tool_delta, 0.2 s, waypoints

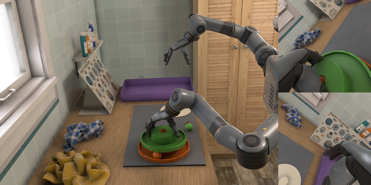R 173 501 1618, -3 100 4, -98 -3 18, 96, tips 17 -13 122, 29 106 123, 6 107 125, -18 107 121. L 56 693 1201, 1 100 0, 85 -1 -52, 96, tips 24 21 118, 29 -101 122, 6 -103 123, -17 -95 121. Camera 776, -3 38 93, 100 7 0

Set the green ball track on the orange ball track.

R499500498499501501500m500500500 L500501498500500500500t495511494i502483494m500485495r498480495
